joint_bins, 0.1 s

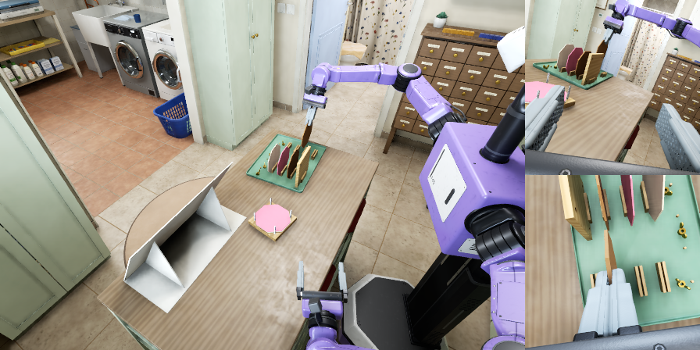R joints 129 67 49 79 103 91 -98, 553 -405 187, 15 44 -89, 96 -28 3, 3. L joints 118 72 29 91 50 -95 90, 468 284 163, 8 -100 6, -99 -7 13, 94. Torso joints 775. Base. Camera 542 709 868, 14 -73 -67, -98 -19 -1

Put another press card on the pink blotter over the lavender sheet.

130 132 138 144 119 118 148 1 128 128 128 128 128 128 128 255 128 128 128 128
